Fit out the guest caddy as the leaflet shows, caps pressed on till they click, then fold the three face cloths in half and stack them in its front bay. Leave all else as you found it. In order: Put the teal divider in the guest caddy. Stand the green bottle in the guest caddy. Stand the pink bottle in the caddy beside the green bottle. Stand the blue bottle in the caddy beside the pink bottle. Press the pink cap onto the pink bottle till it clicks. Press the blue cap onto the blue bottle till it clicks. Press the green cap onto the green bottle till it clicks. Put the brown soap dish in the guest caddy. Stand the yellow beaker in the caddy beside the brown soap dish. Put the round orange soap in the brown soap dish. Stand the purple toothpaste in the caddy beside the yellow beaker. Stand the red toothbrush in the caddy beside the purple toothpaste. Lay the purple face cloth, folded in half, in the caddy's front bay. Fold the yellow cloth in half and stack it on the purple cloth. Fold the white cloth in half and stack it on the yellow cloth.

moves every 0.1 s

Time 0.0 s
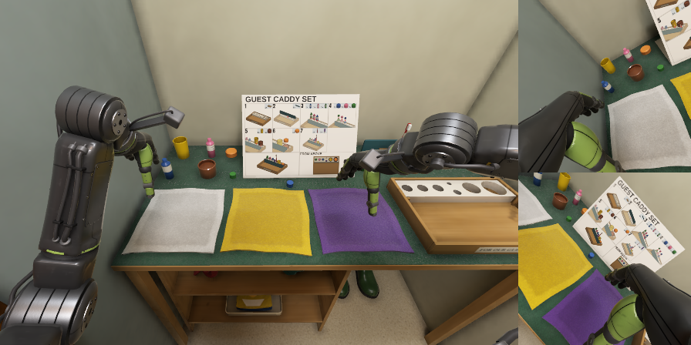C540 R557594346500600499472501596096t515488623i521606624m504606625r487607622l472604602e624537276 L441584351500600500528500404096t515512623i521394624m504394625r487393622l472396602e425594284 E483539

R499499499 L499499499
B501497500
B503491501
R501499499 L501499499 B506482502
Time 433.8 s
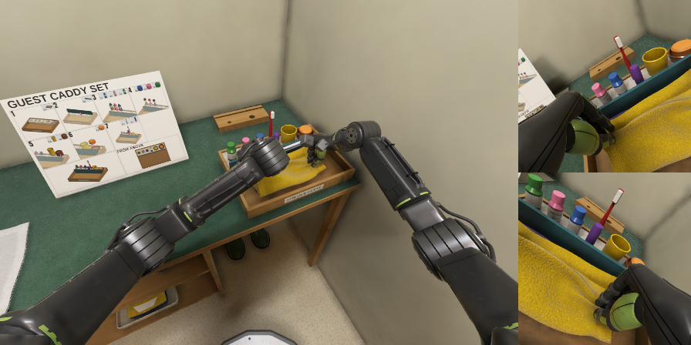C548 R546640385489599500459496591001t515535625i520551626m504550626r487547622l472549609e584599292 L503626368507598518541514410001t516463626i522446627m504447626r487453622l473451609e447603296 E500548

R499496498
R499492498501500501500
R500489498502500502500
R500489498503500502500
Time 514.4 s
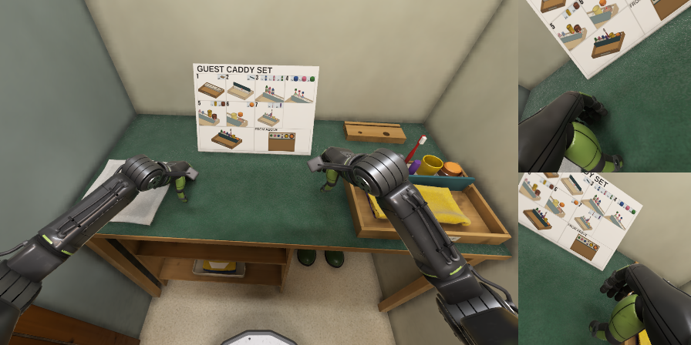C548 R543617348487598514507486599046t515516624i521577626m504577625r488578622l473580609e593613270 L446643362507600502494502400063t515492625i521414626m504414625r487416621l473418610e396600274 E500548

L475490501t500498500i500500499m500501500l499498499
L470496501500500500500t500490499i500504499m500502499r500503500l500500499
L469498501t500497500i500503500m500502500l500501500
L469499501t500494499i500506500
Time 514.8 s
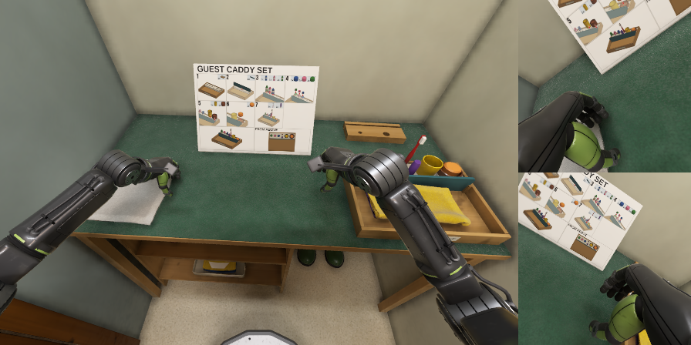C548 R543617348487598514507486599046t515516624i521577626m504577625r488578622l473580609e593613270 L434641363508600502493503400047t515483624i521420625m504420625r487421622l473419609e390596271 E500548

L470499501t500501500i500502500
L471498501
L474500500
L481503500
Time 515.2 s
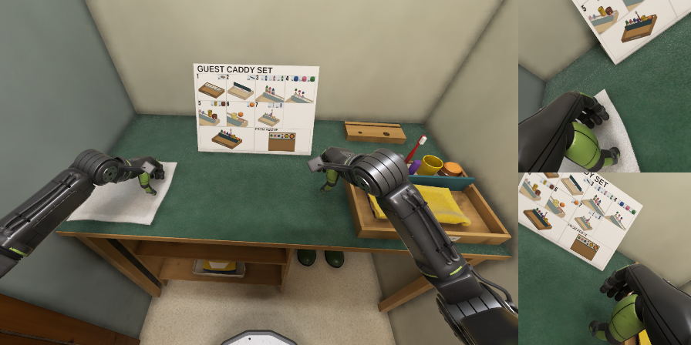C548 R544617348487598514507486599046t515516624i521577626m504577625r488578622l473580609e593613270 L421641364508600502493503400046t515483624i521423625m504422625r487422622l472420609e386593268 E500548

L488507500
L494508500
L499507499
hold
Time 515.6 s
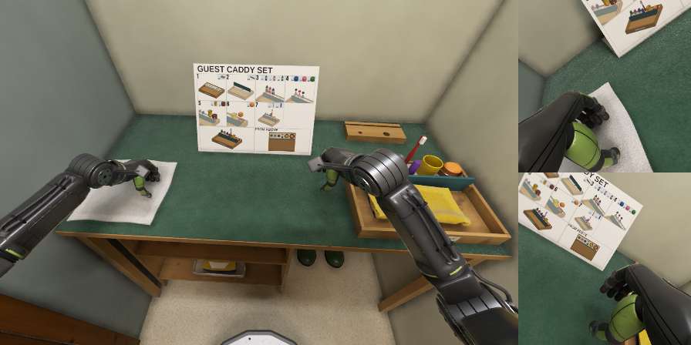C548 R544617348487598514507486599046t515516624i521577626m504577625r488578622l473580609e593613270 L418645364508600502494502400046t515483624i521423625m504422625r487422622l472420609e386593267 E500548

hold
hold
L500500499
L500502500501500500500
L501503500
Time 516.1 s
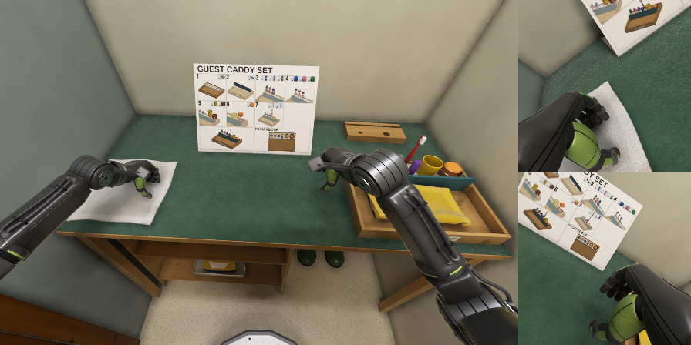C548 R544617348487598514507486599046t515516624i521577626m504577625r488578622l473580609e593613270 L418646364508600502494503400046t515483624i521423625m504422625r487422622l472420609e386594267 E500548

L501503499
L501502499
hold
L501501499
L501502499m499500500
hold
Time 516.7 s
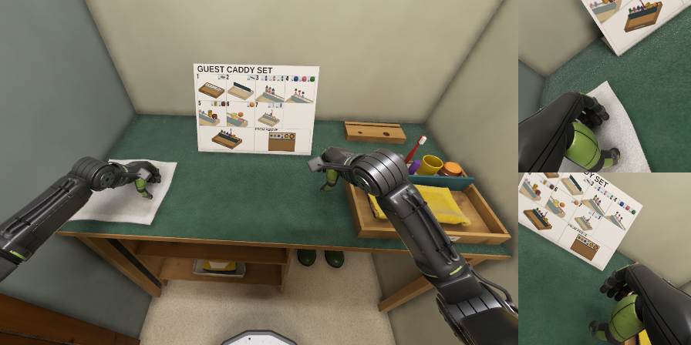C548 R544617348487598514507486599046t515516624i521577626m504577625r488578622l473580609e593613270 L418647365508600503493503400046t515484624i521423625m504423625r487422622l472420609e387594267 E500548

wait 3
L501502499
L502502499
L503502498t501499500m500499500
L504502498
L506502498t502499500m501499500
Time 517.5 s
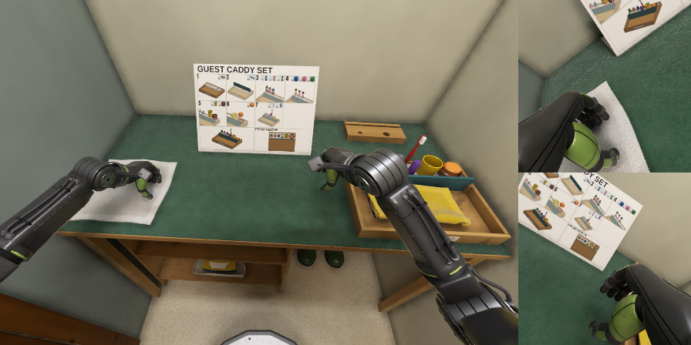C548 R544617348487598514507486599046t515516624i521577626m504577625r488578622l473580609e593613270 L418647365508600503494503400046t513484624i521423625m503423625r487422622l472420609e387594267 E500548

L507502498
L508502498t504499500
L509502498500500500500t504500501
L508502498t505500501
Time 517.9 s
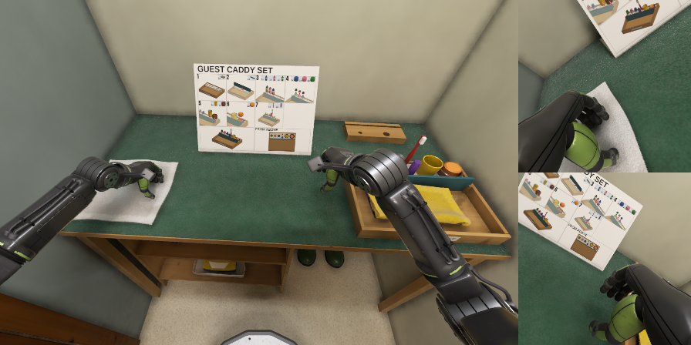C548 R544617348487598514507486599046t515516624i521577626m504577625r488578622l473580609e593613270 L420647365507600503494503400046t513483624i521422625m504422625r487422622l472420609e388595268 E500548

hold
hold
Lt506500500
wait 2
L504503498t505501500m500501500
L506502498
